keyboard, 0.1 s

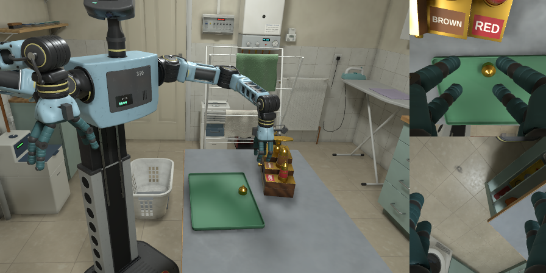R -314 314 593, 0 100 0, 61 0 80, 112, tips 19 -66 131, 19 66 131, -19 66 131, -19 -66 131. L 252 540 1036, 1 100 1, 6 1 -100, 37, tips 18 27 131, 19 -26 131, -19 -26 131, -19 26 131. Base. Camera 707, 1 41 91, 100 -4 0

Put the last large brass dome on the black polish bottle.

L> a13 f16 s6 z2
